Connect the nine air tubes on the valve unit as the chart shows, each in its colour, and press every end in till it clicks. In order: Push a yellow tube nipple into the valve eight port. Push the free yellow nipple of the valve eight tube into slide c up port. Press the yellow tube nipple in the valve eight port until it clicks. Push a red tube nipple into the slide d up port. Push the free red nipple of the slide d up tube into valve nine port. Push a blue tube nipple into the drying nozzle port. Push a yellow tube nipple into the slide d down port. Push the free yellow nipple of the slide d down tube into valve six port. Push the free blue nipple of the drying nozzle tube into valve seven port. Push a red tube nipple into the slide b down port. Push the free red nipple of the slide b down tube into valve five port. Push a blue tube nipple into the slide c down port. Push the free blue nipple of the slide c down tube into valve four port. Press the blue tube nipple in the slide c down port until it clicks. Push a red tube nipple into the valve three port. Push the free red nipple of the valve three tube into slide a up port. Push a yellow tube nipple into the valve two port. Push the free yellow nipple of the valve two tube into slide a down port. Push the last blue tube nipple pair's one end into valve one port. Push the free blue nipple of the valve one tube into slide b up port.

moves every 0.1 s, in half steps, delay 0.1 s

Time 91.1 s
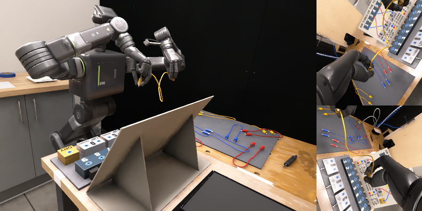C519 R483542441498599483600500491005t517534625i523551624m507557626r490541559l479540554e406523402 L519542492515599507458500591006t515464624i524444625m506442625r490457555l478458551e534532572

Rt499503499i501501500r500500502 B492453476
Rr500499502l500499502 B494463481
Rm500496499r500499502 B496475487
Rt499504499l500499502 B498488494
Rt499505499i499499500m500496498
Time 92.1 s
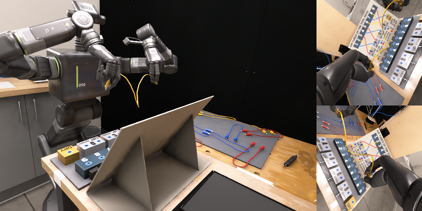C519 R459542420497599483598500483006t516533625i523553625m506556626r490540563l479539557e378523386 L499542468516599506466500594006t515464624i524444625m506442625r490457555l478458551e520532546

hold
Ri501500500m500497499
hold
Rt499504499m500496499
hold
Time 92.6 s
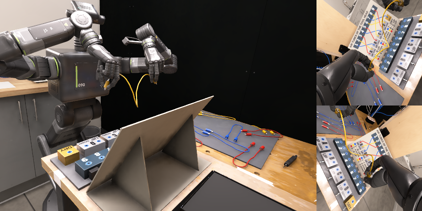C519 R459542420497599483598500483007t516533625i524552625m507557627r490540564l479539558e378523386 L499542467516599506466500594006t515464624i524444625m506442625r490457555l478458551e520532546

hold
R496504494500498494500 L490506492498500506500
R494514480498494486500 L476520476494500516500t498489497m499508496
R492524466498492480500 L462534460490500524500
R489530456498488474500m500497498 L453542451488500530500
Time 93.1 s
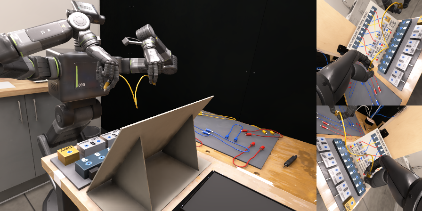C519 R459543418502598483599496484007t516533625i524552625m507557627r490540564l479539558e375525385 L497544465511599504466500594006t515464624i524444625m506442625r490457555l478458551e520533544

R489534454496488470500t499503499r500500501 L449546447488500532500
R489536452496488468500 L447548447488500534500
R489534454496486470500 L449548449486500532500t500489496i499503498
R489534454496486470500t499504499i499500500m499496498 L451550449486500534500t500490497m500507497
R491534454496488470500t499506499i499499500m499495498r499500499 L451552449486500534500i499503499
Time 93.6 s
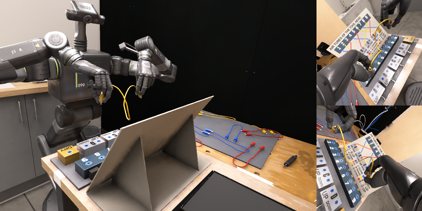C519 R457552406527594481596471495007t516533625i524552625m507557626r491540565l479539558e353539385 L483556451483598495466499594006t514465624i524445625m506442625r490457555l478458551e519546537

R491536454498488470500l500500499 L451558449486500534500t499489496i499504499m500508496
R491536454498488470500r500500498l500501498 L453568453486500530500t499488496i499505499
R492534458496488470500 L462574460488500526500i499505498
R492530462496488474500 L472576474492500520500
R494524468498490478500t499505499 L488570490e488544514
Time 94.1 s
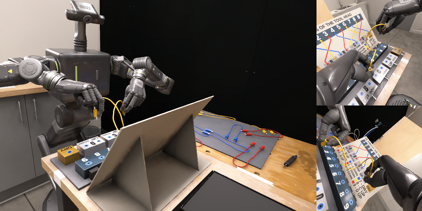C519 R456561394553583483585448507006t516533625i523552625m506557626r490540563l479540556e334545391 L470572438457589485467500594006t515465624i524445625m506443625r490457555l478458551e515564532

R496518476498492482500t499504499l500499501 L498560500
R498516480498494486500m500496499r500500501 L502550504
R498510486498496490500 L500532504
Rr500500501l501500501
Rr500500501
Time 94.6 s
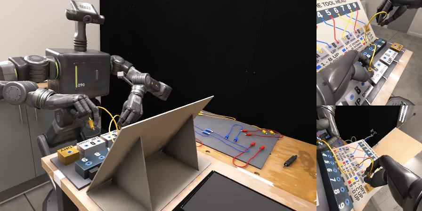C519 R455566387565574485576436513006t516533625i523552625m507557627r490540563l478539557e328545393 L468587436453587484466500594006t515465624i524445625m506443625r490457555l478458551e513573536

hold
Rl500500501
Rr500500501 L500498502
hold
R502496504 L502498502
R502496506
hold
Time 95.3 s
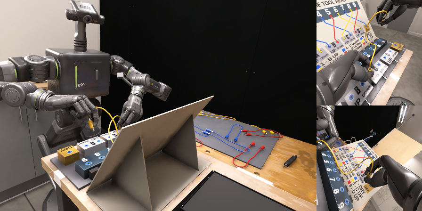C519 R455566387566574485575436513006t516533625i523552625m507557627r490540565l479539559e328545393 L468587436453587484466500594006t515465624i524445625m506443625r490457555l478458551e513573536

R500498504
hold
hold
L498506502
L496512500
L496514500
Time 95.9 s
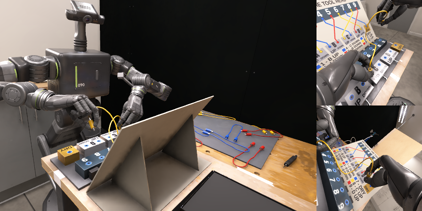C519 R456566387566574485575436513006t516533625i523552625m507557627r490540565l479539559e328546393 L469587436453587483466500594006t515465624i524445625m506443625r490457555l478458551e513573536

L500510502498498500500
L500510504t500487496
L500510504
hold
hold
